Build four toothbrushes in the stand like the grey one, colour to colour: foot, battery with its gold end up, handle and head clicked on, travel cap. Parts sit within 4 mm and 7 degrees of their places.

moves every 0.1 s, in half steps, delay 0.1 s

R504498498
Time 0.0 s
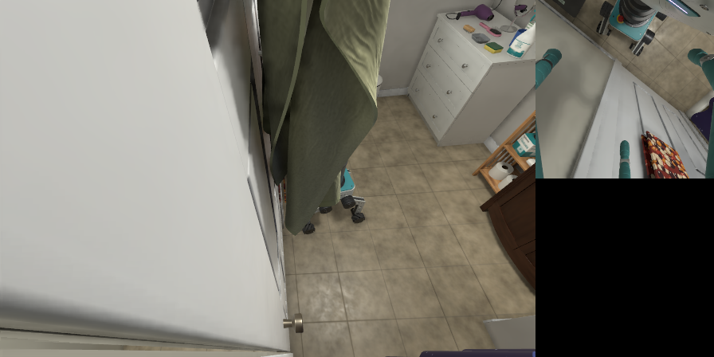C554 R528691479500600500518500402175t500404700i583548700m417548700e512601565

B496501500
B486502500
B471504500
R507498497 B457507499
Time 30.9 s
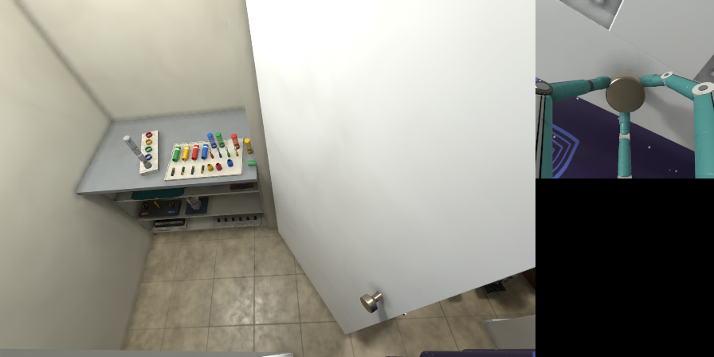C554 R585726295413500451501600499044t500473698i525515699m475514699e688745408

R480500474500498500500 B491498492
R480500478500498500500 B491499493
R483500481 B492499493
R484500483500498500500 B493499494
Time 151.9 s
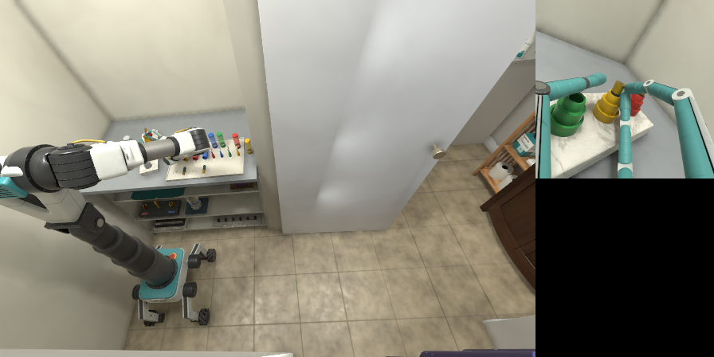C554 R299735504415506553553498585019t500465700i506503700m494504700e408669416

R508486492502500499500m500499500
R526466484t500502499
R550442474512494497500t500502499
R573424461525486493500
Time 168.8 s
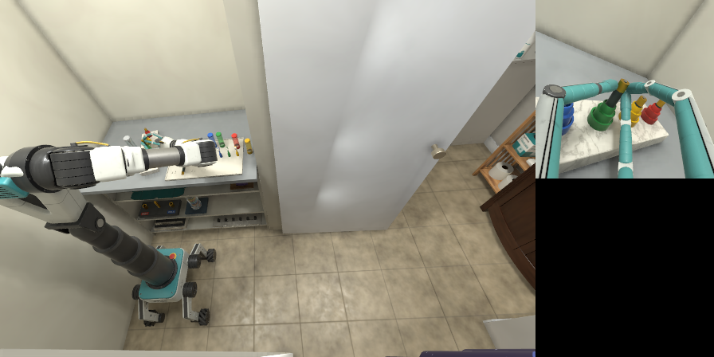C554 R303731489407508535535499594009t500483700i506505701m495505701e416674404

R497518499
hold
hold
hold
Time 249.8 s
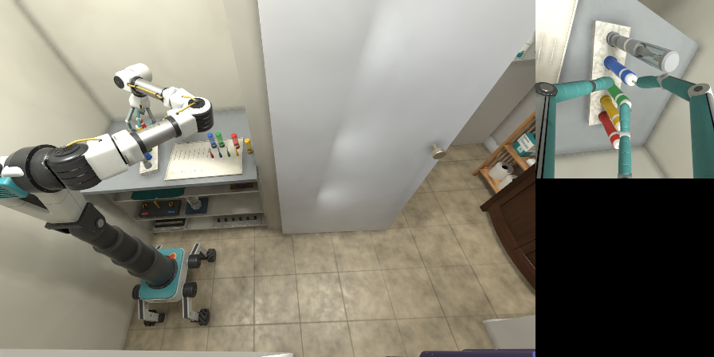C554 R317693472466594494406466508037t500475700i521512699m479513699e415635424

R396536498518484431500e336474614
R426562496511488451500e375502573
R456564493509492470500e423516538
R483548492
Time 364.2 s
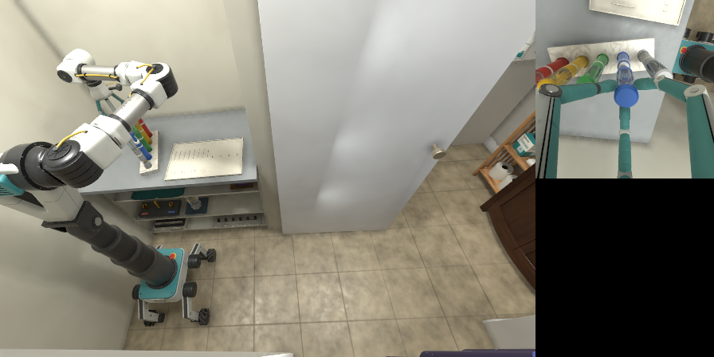C554 R304686473498600497466497406026t500483699i517510699m482510699e390619441

R495550498
R497534497
R497526497e504506498
R498524496i482491493m519491493e504504498
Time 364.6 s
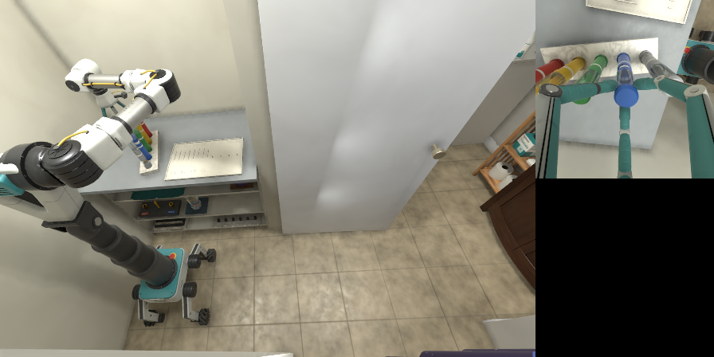C554 R304693473498600497466497406026t500483699i517510699m482510699e390623441

R498520496e504504498
Re504508498
R497502499
hold
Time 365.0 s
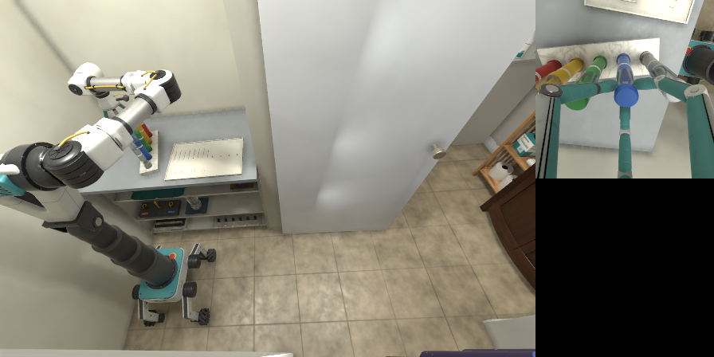C554 R304696473498600497466497406026t500483699i517510699m483511699e391623441

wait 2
Rt500508498i486493495m515493495
Rt500503500i495498499m505498499
Rt500499500i500501500m499500500
Ri501501500m499501500
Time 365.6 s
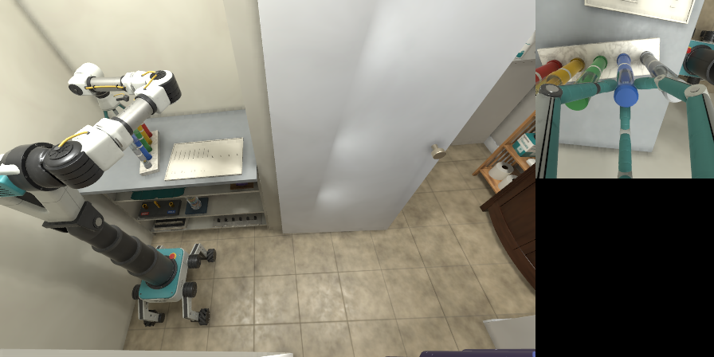C554 R304696473498600497466497406028t500482699i518511700m481511700e391623441

Rt500498500i501501500m499501500
Rt500498500i502501500m499501500
Rt500494500i504502500m496502500
Rt500492500i506503500m494503500
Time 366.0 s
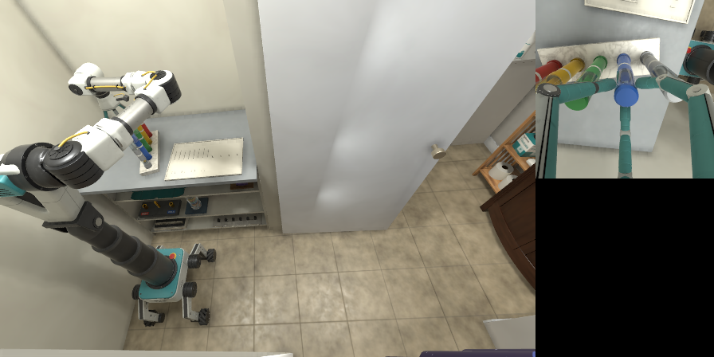C554 R304696473498600497466497406034t500478699i521512700m479513700e391623441

Rt500493500
hold
hold
hold
R497464497
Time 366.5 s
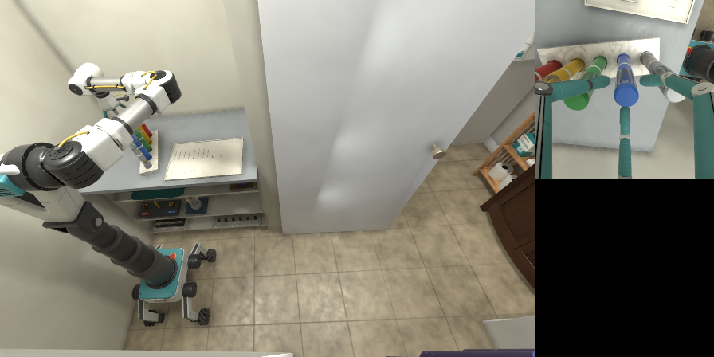C554 R304696473498600497466497406046t500471699i526515700m474515700e391623441

R502430495499500498500
R524408485495500498500
R553408468489502496500
R587414450483506497500
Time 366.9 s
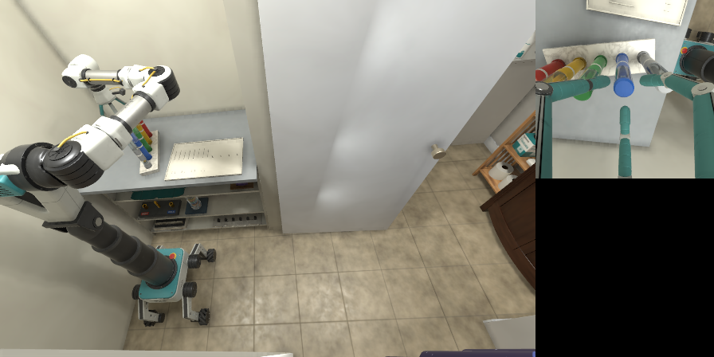C554 R306686472498600496466496406046t500471699i526515700m474515700e391619440

R610420436478510499500e591462444
R620424425476518504500
R624426419475526509500
R623428413476538515500
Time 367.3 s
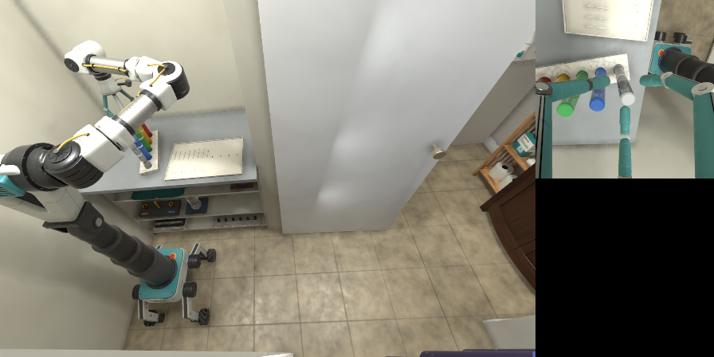C554 R326672460496599484458483411046t500471699i526515700m474515700e409612429

R623430408476548519500
R622434405478558525500e637502341
R623438402481564530500e633508312
R623440402483566536500
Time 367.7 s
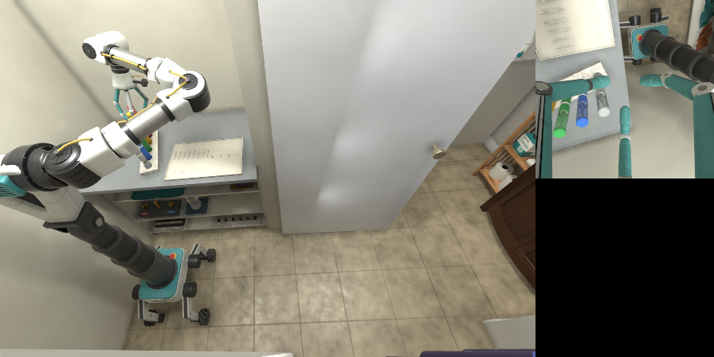C554 R346661444476594477437467430046t500471699i526515700m474515700e432612404

R624442399488566542500
R621444398496560545500
R620446395507554550500
R614452391518544551500
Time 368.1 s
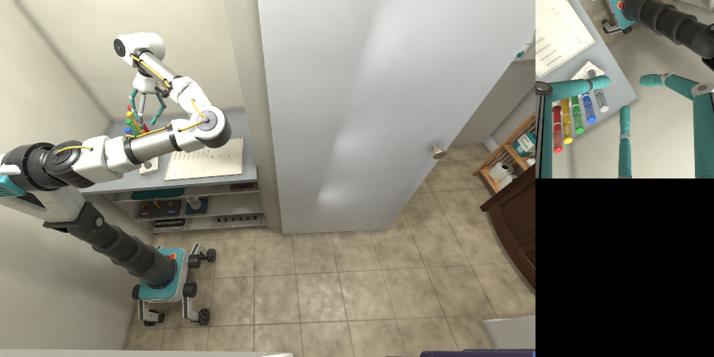C554 R365651429447584487428447456046t500471699i526515700m474515700e446618363

R608456389529534551500e478568217
R591464394537522545500
R573472404542514536500
R546482431535508524500
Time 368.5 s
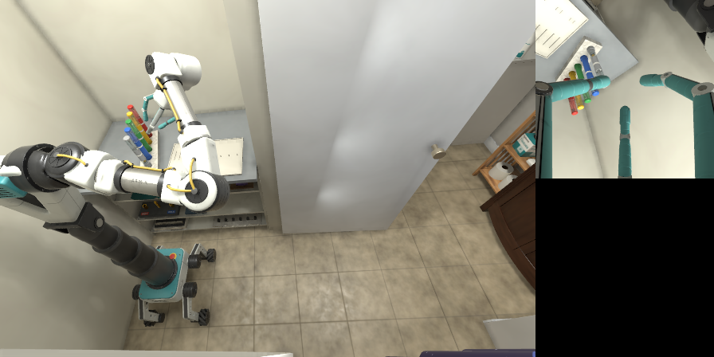C554 R379644415428568510435437457046t500471699i526515700m474515700e444625328

R522490462
hold
hold
hold
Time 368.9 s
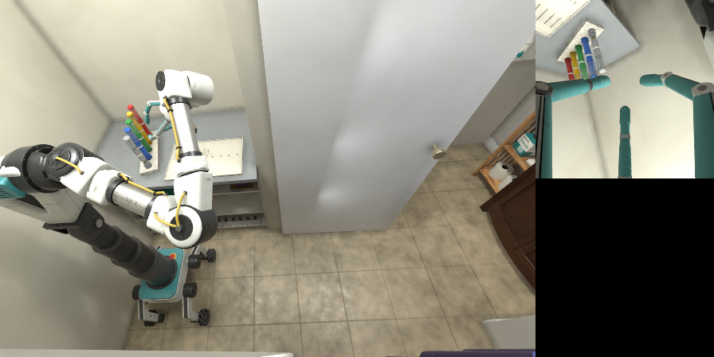C554 R383642408423561520439438451046t500471699i526515700m474515700e436633310

hold
hold
hold
R499498503
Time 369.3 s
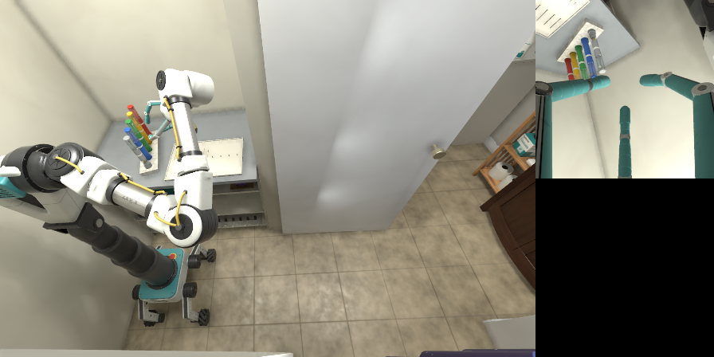C554 R383642408423561519439438451046t500471699i526515700m474515700e437633310

R500498504
hold
hold
hold
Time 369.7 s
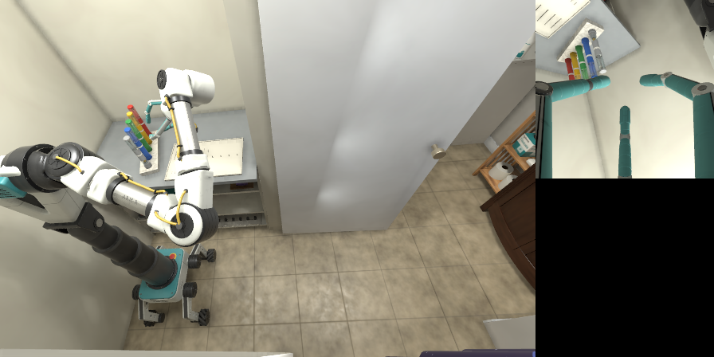C554 R384642409423561519439438451046t500471699i526515700m474515700e437633311

hold
R496500500
R496506500
R496516500e498500490
R498530501e497506488
R498542501e497516488
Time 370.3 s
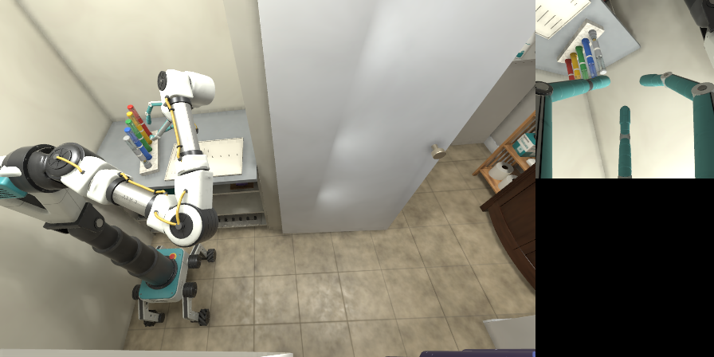C554 R383645409423561519439438451046t500471699i526515700m474515700e437633310

R498554501e496528491
R496566500e495536489
R496568500e493540490
R496564502e495542493
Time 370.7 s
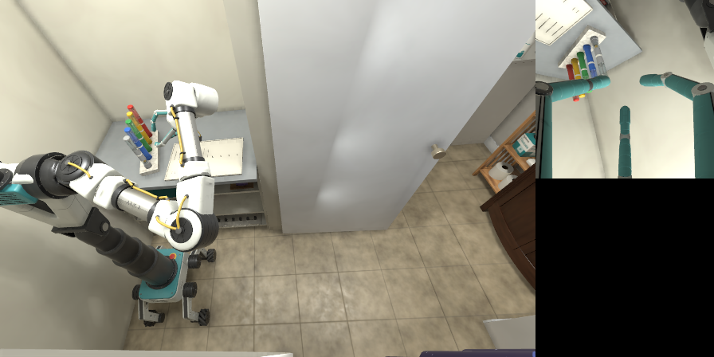C554 R383655409423561519439438451046t500471699i526515700m474515700e436638308

R498562501e496544495
R498558501e497548497
R498558501e494546496
R496556502e495548498
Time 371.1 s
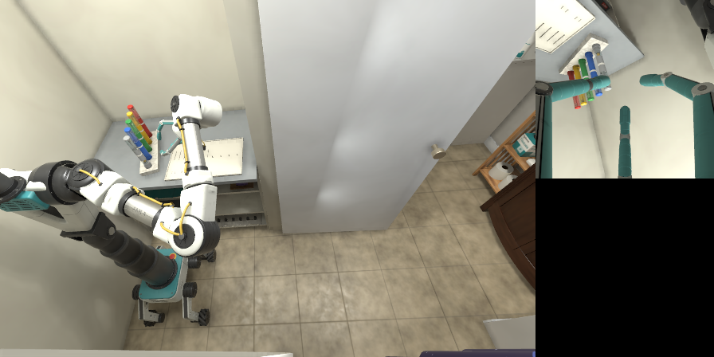C554 R383665409423561519439438451046t500471699i526515700m474515700e435645307

R496556502e496550500
R496558502e496552500
R498552501e496546500
R497548499e493538499
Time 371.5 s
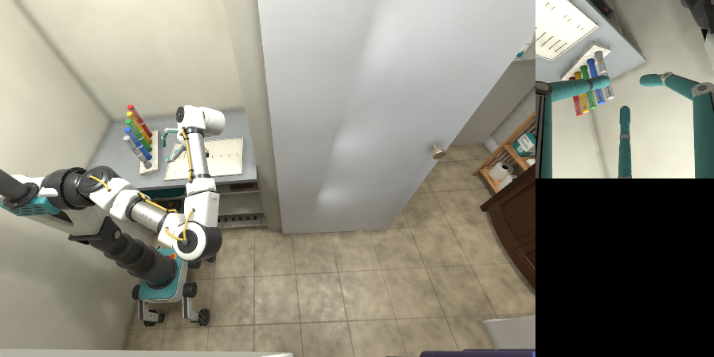C554 R383674409423561519439438451046t500471699i526515700m474515700e435651307

R497546499e493540499
R497552499498500501500e494546501
R498552501e494548501
R498552501e494546501
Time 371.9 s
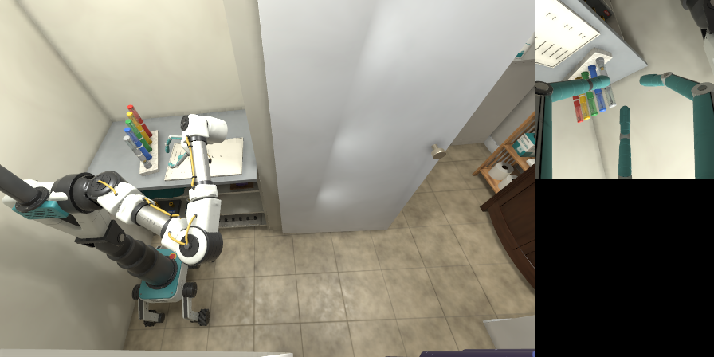C554 R383684409423561519439438451046t500471699i526515700m474515700e433660307

R497544499e493542499
R496540500e493538499
R497538499e491538500
R497534499502500499500e490542502
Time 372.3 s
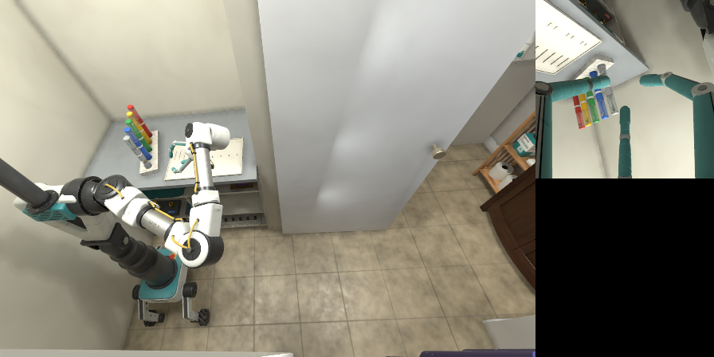C554 R383691409423561519439438451046t500471699i526515700m474515700e432667307

R497524499e491534500
R497510499
hold
hold
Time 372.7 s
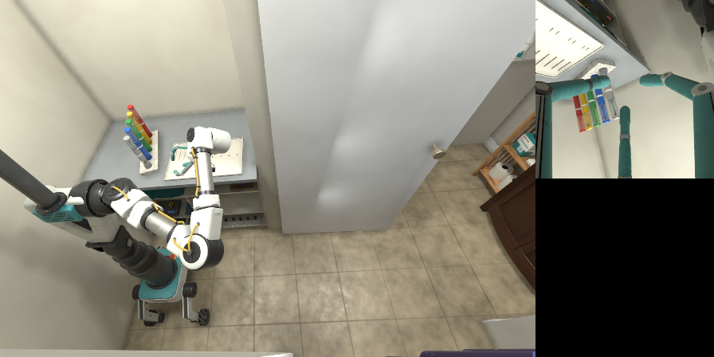C554 R383694409423561519439438451046t500471699i526515700m474515700e431671307

hold
R497500499
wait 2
B499498500
B498491501
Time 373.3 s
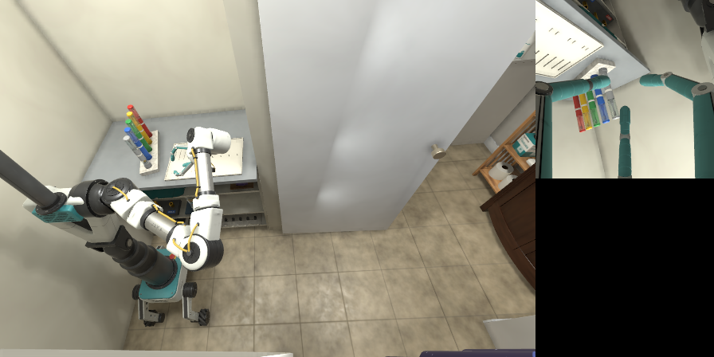C554 R383694409423561519439438451046t500471699i526515700m474515700e431671307

B497481502
B495471503
B493462503
B491455504
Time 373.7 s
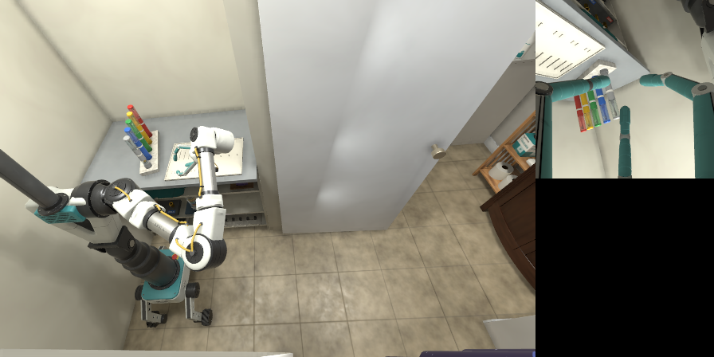C554 R391694408423561519439438451046t500471699i526515700m474515700e442671306

B490449505
B490444505
B489440505
B488437506
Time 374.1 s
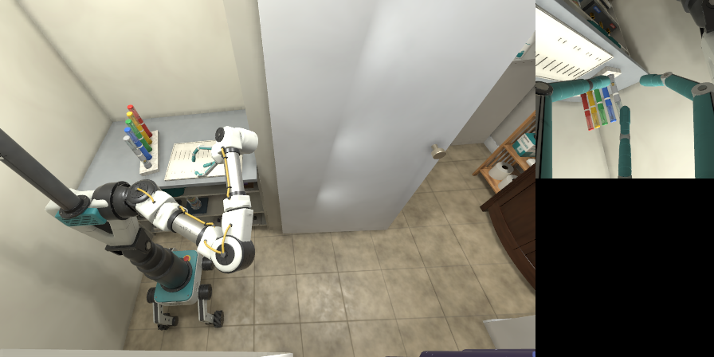C554 R413694406423561518440438450046t500471699i526515700m474515700e466671304

B488435506
B488435506
B488436506
B488439506
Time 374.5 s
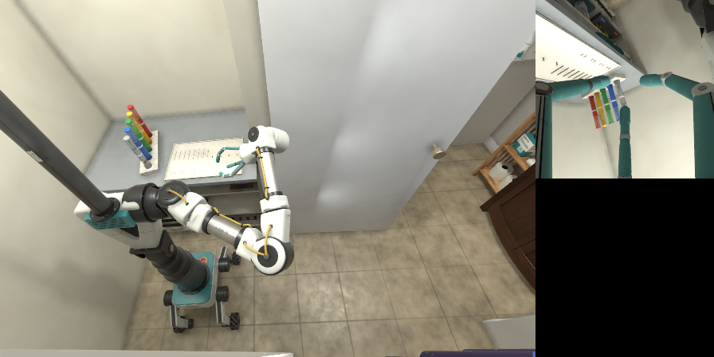C554 R439694403422561516441438449046t500471699i526515700m474515700e494671302

B489443505
B490448504
B492454504
B493461504
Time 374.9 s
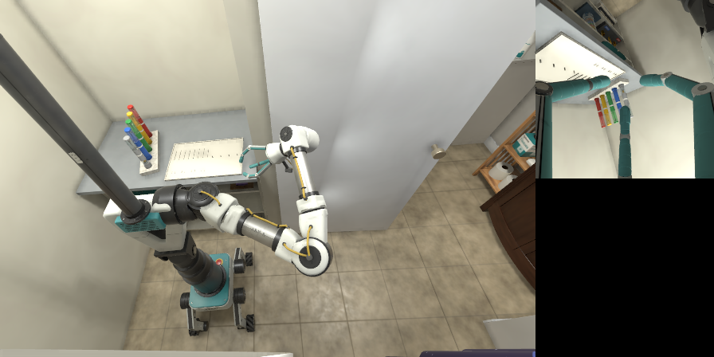C554 R462694401422561515441438448046t500471699i526515700m474515700e516671301

B494469503
B496478502
B498487501
hold
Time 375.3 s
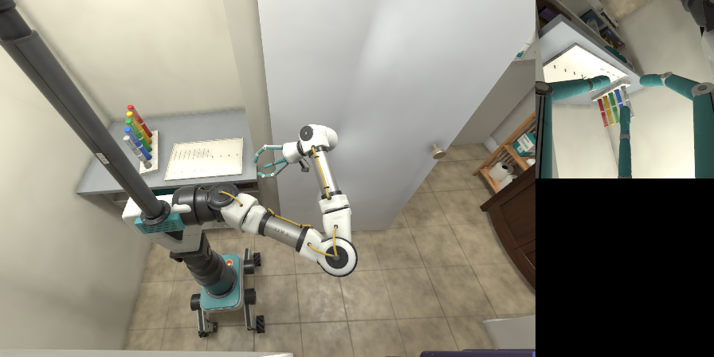C554 R473694400422561515442438447046t500471699i526515700m474515700e527671300

B500497500
B500493500
B500486499
B501480499
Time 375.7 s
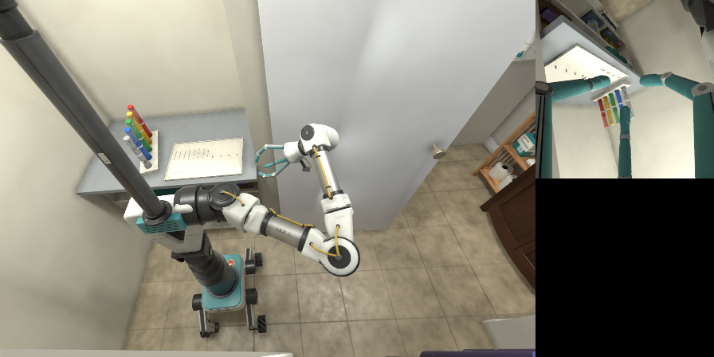C554 R473694400422561515441438447046t500471699i526515700m474515700e529671300

B501475499
B501471499
B501467499
B501463499
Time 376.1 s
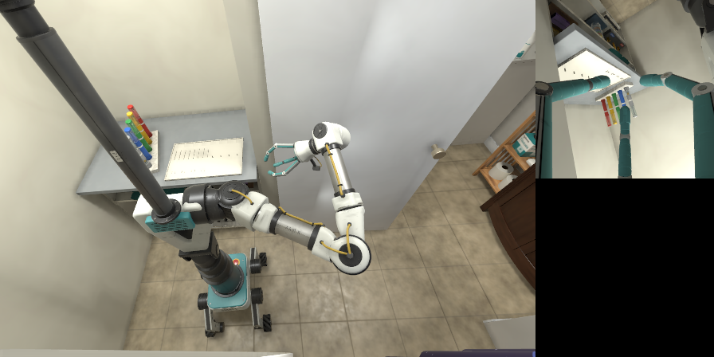C554 R484694401422561515442438448046t500471699i526515700m474515700e538671301

B501459498
B501455498
B502451498
B502448498
